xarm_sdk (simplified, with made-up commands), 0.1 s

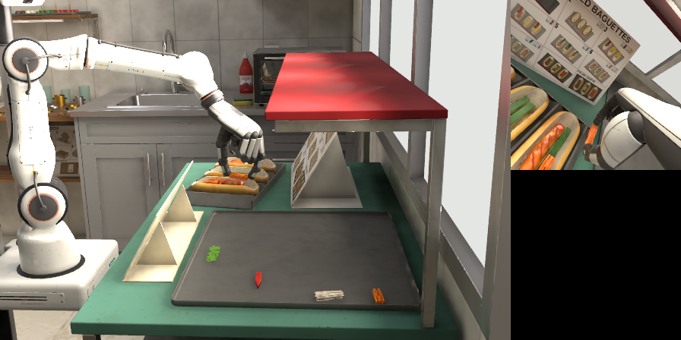R 547 152 100, -10 -4 -99, 98 -15 -9, 29, tips 21 32 176, 21 101 177, 9 64 89, -15 61 79, -31 59 72. Base. Camera 720 -1406 540, -8 96 -27, 100 8 -2
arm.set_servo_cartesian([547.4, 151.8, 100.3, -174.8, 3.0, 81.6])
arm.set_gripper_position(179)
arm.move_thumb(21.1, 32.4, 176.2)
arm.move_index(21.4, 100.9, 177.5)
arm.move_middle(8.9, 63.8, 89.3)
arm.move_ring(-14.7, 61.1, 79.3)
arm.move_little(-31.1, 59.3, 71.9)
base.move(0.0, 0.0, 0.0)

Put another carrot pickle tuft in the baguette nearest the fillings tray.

arm.set_servo_cartesian([528.4, 187.5, 96.8, -172.7, 3.1, 80.0])
arm.set_gripper_position(86)
arm.move_thumb(21.5, 39.1, 175.2)
arm.move_index(22.0, 95.2, 176.6)
arm.move_middle(9.0, 63.3, 89.6)
arm.move_ring(-15.0, 61.6, 78.9)
arm.move_little(-30.2, 58.9, 72.4)
base.move(0.0, -0.1, 0.0)
